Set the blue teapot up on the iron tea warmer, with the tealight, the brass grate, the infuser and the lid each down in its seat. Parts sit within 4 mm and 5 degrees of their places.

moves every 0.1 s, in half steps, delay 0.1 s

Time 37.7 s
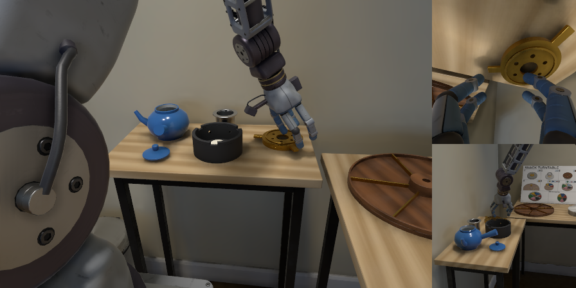C526 R543574417544589512475500597066t518459647i518541647m482542647r482459647e489445357

R497524501
R498524499
R500518500
R500512500
hold
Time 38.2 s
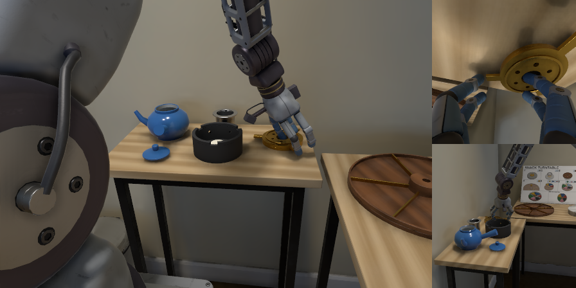C526 R542579417544589512475500597066t518459647i518541647m482542647r482459647e490448359

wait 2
Rt500504500i500497500m500497500r500503500
Rt500507500i500493500m500493500r500507500
Rt500510500i500489500m500490500r500510500
Rt500511500i500488500m500489500r500512500
Rt500499500i500501500m500488500r500512500
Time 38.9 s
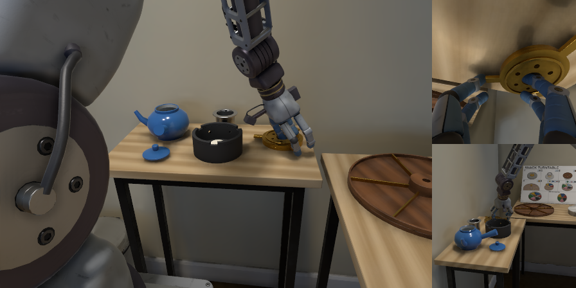C526 R542580417544589512475499597058t518463647i518537647m482536647r482464647e490449359

Rt500502499i500499500m500492499r500507500
Rt500512497i500484497m500487496r500512497
Rt500524494i500468491m500475490r500524491
Rt500531490i500458484m500468484r500532484
Rm500476488r500524487
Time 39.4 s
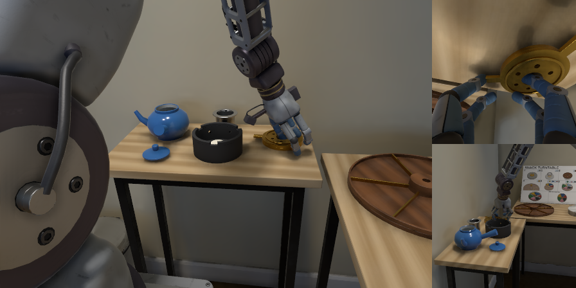C526 R542580417544589512475499597055t518465647i518536647m482517644r482482644e490449359

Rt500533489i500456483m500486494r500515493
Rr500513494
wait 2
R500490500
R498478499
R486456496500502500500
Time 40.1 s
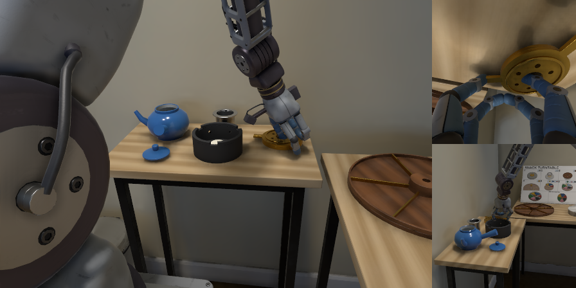C526 R542579417544589512475500597054t518466646i518536647m482505639r482494639e490448359

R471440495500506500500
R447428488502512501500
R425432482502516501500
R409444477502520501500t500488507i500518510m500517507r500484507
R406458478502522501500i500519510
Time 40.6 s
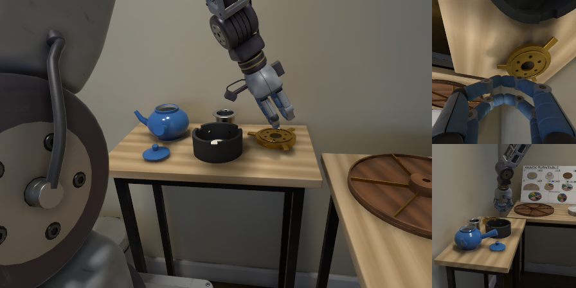C526 R529563413545589508484499599000t518491639i518502636m482505639r482494640e481438351

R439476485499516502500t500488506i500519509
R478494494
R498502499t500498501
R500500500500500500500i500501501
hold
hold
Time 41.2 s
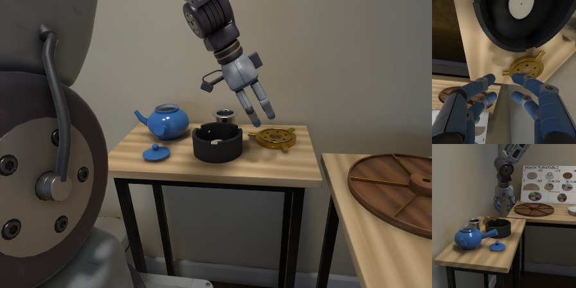C526 R519559411545589504493499600028t518478647i518522646m482522646r482479646e473433348

R508512502t500498500i500503500m500503500r500497500
R519524507500498500500t500494500i500506500m500506500r500493500
R543538518500492500500t500491500i500509500m500509500r500490500
R566544526500488500500t500489500i500511500m500511500r500489500
R573548529498488499500t500489500i500512500m500512500r500488500
